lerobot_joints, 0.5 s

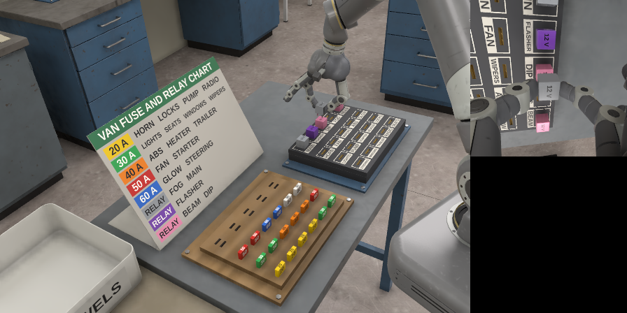R joints 15 33 -4 92 -3 56 -60, 664 -166 101, 16 6 -99, 93 33 17, 20, tips 0 -23 175, 30 98 176, 0 20 177, -30 105 172. Torso joints 725. Camera -207 689 799, 69 -43 -58, -58 -81 -9
{"j1.pos": 14.9, "j2.pos": 33.2, "j3.pos": -4.3, "j4.pos": 91.8, "j5.pos": -3.5, "j6.pos": 56.0, "j7.pos": -59.8, "grip.pos": 13, "thumb_x.pos": 0.0, "thumb_y.pos": -22.8, "thumb_z.pos": 174.8, "index_x.pos": 30.3, "index_y.pos": 98.0, "index_z.pos": 175.6, "middle_x.pos": 0.0, "middle_y.pos": 20.1, "middle_z.pos": 177.0, "ring_x.pos": -30.3, "ring_y.pos": 105.5, "ring_z.pos": 171.9, "t1.pos": 725.1}

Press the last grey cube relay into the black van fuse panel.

{"j1.pos": 19.0, "j2.pos": 40.6, "j3.pos": -5.1, "j4.pos": 83.8, "j5.pos": -2.0, "j6.pos": 57.3, "j7.pos": -65.4, "grip.pos": 3, "thumb_x.pos": 0.0, "thumb_y.pos": 10.7, "thumb_z.pos": 157.3, "index_x.pos": 30.3, "index_y.pos": 97.9, "index_z.pos": 175.6, "middle_x.pos": 0.0, "middle_y.pos": -29.1, "middle_z.pos": 145.8, "ring_x.pos": -30.3, "ring_y.pos": 108.9, "ring_z.pos": 169.3, "t1.pos": 725.2}
